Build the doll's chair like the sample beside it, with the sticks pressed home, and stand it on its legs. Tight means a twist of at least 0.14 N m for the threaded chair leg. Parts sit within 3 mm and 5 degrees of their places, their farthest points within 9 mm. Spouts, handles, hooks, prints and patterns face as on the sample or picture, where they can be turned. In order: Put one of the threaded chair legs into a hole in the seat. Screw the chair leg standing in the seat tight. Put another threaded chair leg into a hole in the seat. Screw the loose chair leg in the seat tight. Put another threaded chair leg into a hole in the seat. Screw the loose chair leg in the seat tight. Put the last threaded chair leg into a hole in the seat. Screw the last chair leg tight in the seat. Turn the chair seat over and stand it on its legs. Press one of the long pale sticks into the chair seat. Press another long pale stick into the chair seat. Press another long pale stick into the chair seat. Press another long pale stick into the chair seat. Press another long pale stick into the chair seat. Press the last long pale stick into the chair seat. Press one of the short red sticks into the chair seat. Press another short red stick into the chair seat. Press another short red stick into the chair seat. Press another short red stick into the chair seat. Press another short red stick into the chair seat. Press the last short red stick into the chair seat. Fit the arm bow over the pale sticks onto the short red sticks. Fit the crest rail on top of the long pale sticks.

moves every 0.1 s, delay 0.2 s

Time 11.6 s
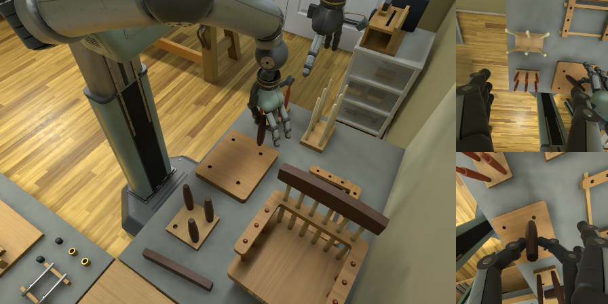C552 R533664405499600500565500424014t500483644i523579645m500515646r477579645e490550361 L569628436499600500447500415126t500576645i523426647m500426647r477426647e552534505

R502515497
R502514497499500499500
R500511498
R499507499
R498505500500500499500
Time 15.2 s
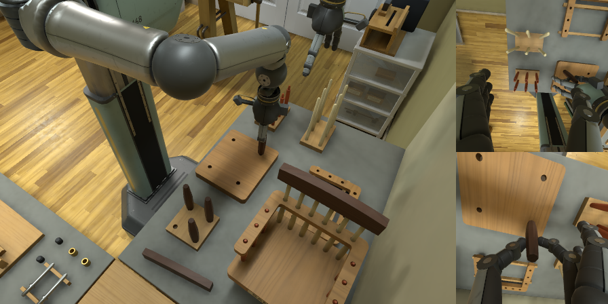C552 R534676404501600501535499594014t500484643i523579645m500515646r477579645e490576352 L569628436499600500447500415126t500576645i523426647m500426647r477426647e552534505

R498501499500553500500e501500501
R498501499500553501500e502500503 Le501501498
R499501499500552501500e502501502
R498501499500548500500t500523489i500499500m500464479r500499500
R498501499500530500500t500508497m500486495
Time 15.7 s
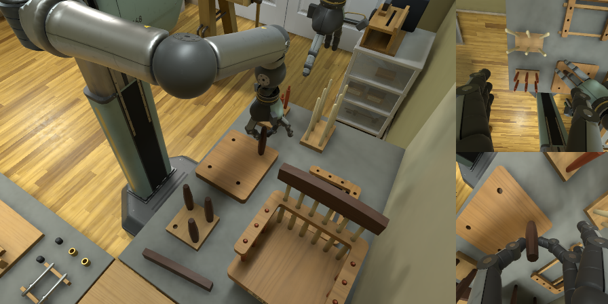C552 R534676404501600500598499521014t500484643i523579645m500515646r477579645e491575352 L569628436499600500447500415126t500576645i523426647m500426647r477426647e552534505

R498500499500511500500t500499500i500501500m500500501r500501500
Ri500501500m500501500r500501500
hold
Rt500500499m500500499
Rt500498500m500502500
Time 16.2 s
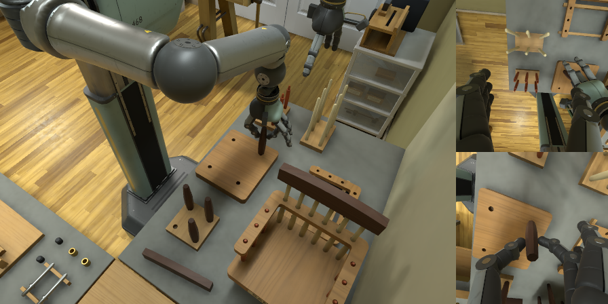C552 R534676404502600499599498484018t500481644i523579644m500517647r477579644e491577352 L569628436499600500447500415126t500576645i523426647m500426647r477426647e552535505

Rt500494501i500508496m500506500r500508496
R499499500t500492501i500515491m500507500r500515491
Rt500494501i500516490m500504500r500516490
R499499500500497500500t500498501i500514490r500514490e502496500
R499500500500478500500i500510493r500510493e501493501
R499500500500458500500
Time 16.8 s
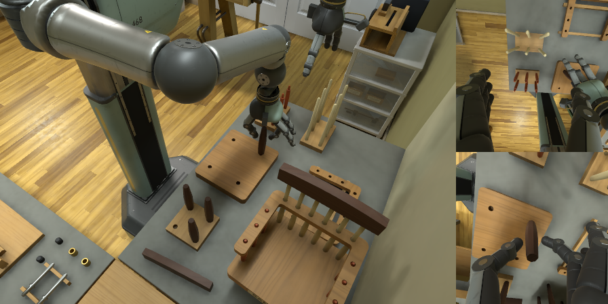C552 R534676404502600499599498485031t500475644i523591638m500524646r477591638e491577352 L569628436499600500447500415126t500576645i523426647m500426647r477426647e552535505

R498501499500450500500i500503497r500503497e501487502
R499500500500448499500
R499501500500448499500i500501499r500501499
R499501500500449500500i500502498r500502498e503489508
R500500500500448500500
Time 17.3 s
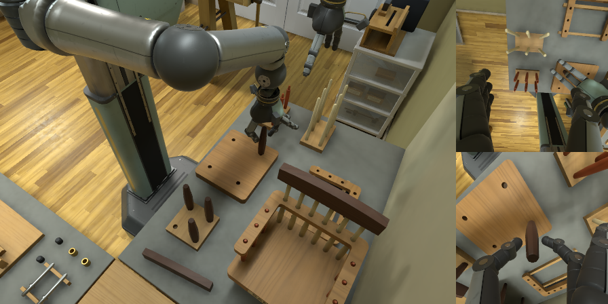C552 R534677404502600500585498553031t500475645i523600632m500524646r477600632e491571354 L569628436499600500447500415126t500576645i523426647m500426647r477426647e552534505

R499501500500448500500i500504496r500504496e503486510
R498501500499448499500i500503498r500503498
R499501500499449499500
R498501500500449500500i500504497r500504497e503486512
R498501500500448500500
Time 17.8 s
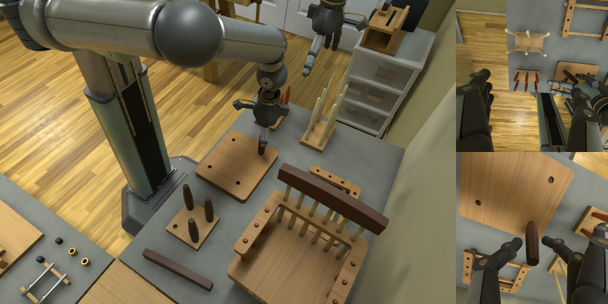C552 R534678404500600501502499600031t500475645i523599632m500524646r477599632e492564358 L569628436499600500447500415126t500576645i523426647m500426647r477426647e552535505

R499500500500448499500i500501499r500501499
R499501500500448499500e502496507
R498501500499449499500e502504502
R498501500499449499500i500502498r500502498e502504502
R498501500500448500500e501503501
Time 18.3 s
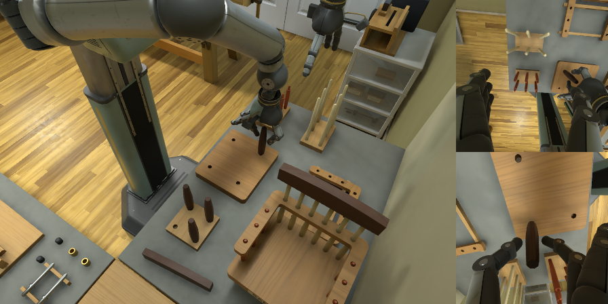C552 R534678404499600501424499565031t500475645i523601630m500524646r477601630e494558364 L569628436499600500447500415126t500576645i523426647m500426647r477426647e552535505

R498501500500449500500e501506499
R499501500500449499500e501504500
R499501499500448499500e501502501
R498501500500449499500e500502499
R498501500500448499500e501503501
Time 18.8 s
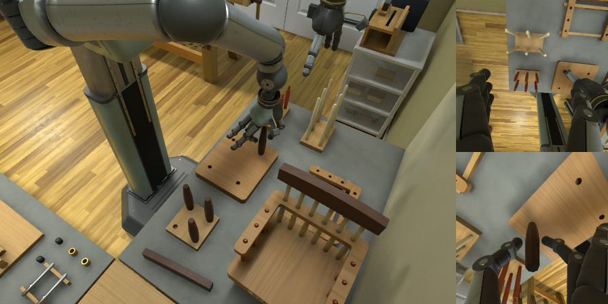C552 R534680404499600500407499464031t500475645i523601631m500524646r477601631e494559364 L569628436499600500447500415126t500576645i523426647m500426647r477426647e552535505

R498501499500449499500e501503501
R498501499500448499500e500503498
R498501500500448499500e501504500
R499500500500448499500e501504500
R499501499500449500500
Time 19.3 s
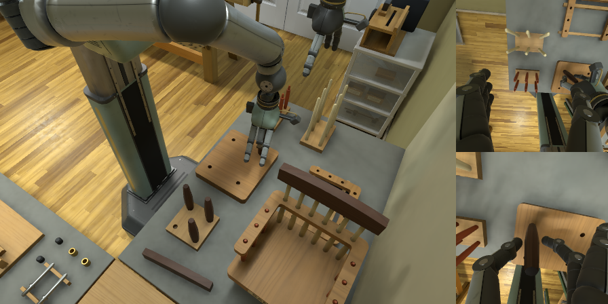C552 R534681404500600500477500403031t500475645i523601631m500524646r477601631e494560363 L569628436499600500447500415126t500576645i523426647m500426647r477426647e552535505

R499501499500452500500t500502500i500502498m500499500r500502498
R499500500500470499500t500505500m500495500
R498500500500489499500t500509500m500492500
Rt500505500m500490500
Rm500501500
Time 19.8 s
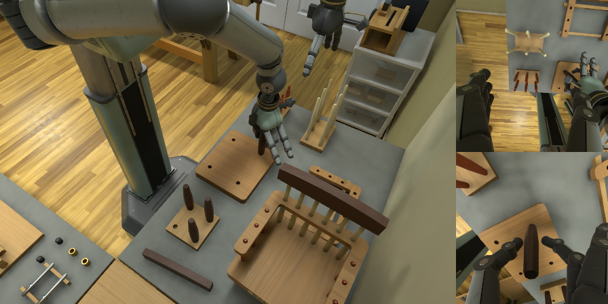C552 R534681404500600501558500418028t500477645i523600631m500522646r477600631e494557366 L569628436499600500447500415126t500576645i523426647m500426647r477426647e552535505

Rt500512495i500501499m500482492r500501499
Rt500524488i500498501m500465480r500498501
Rt500533481i500495504m500455469r500495504
Ri500494505m500456470r500494505
Ri500496503r500496503
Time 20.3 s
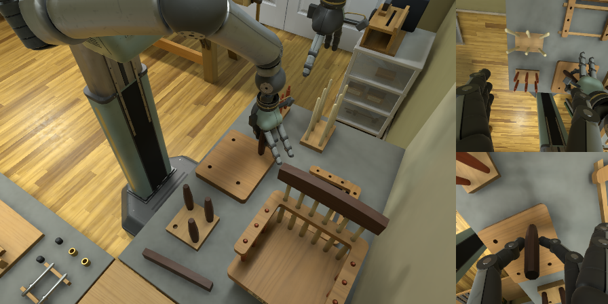C552 R534682404500600501559500420019t500481645i523598633m500518646r477598633e494557366 L569628436499600500447500415126t500576645i523426647m500426647r477426647e552535505

Rt500531483i500497502m500456471r500497502
R498498499i500497502r500497502
hold
Ri500497502r500497502
hold
R499498499500512500500
R499499500500533501500
R498499500500547501500
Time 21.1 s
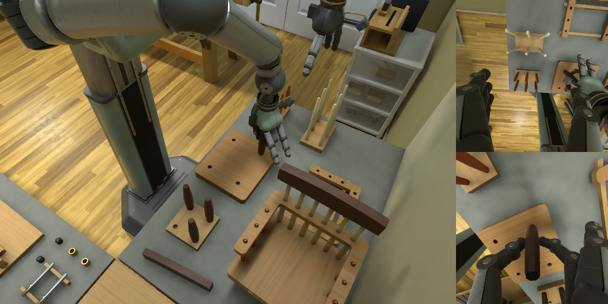C552 R534682404500600500559500419017t500482644i523588641m500517645r477588641e494557366 L569628436499600500447500415126t500576645i523426647m500426647r477426647e552534505

R498499500501551500500
R499500500501552500500
R499500500500552500500
R498500500500552500500
R499501500500552500500
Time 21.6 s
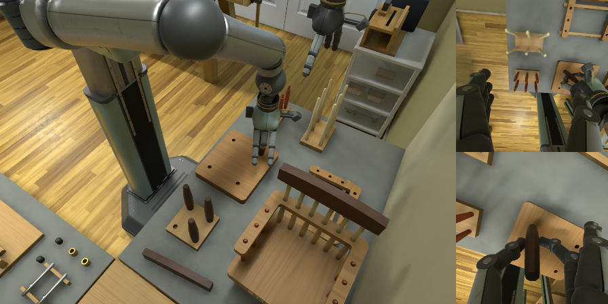C552 R534682404500600500482500402017t500482644i523587641m500517645r477587641e494565360 L569628436499600500447500415126t500576645i523426647m500426647r477426647e552534505

R499501500501552500500
R498501500501552500500
R498501500500552500500
R498501500500551500500
R498501500501551500500e499513496
